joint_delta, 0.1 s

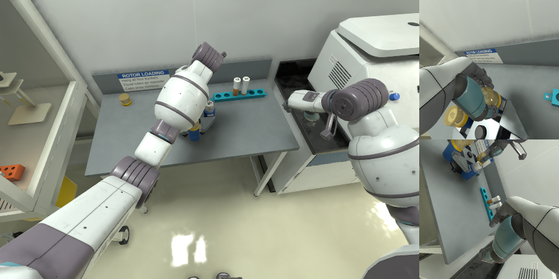R joints 17 41 1 126 37 -76 -25, 592 -362 966, 28 -32 -91, 77 64 0, 42, tips 21 16 153, 21 100 155, 8 55 93. L joints 54 0 -32 78 -18 -103 72, 810 42 906, 1 0 -100, -64 -77 -1, 43, tips 21 -25 153, 34 -86 155, 9 -91 154. Torso joints 534. Base. Camera 143 -6 1500, 56 -4 -83, -6 -100 0

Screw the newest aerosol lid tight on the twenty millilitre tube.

R502500498501499498501501t500500500i500500500m500500500 L483561483566608596340484t501485498i499506498m499506499 B500500500
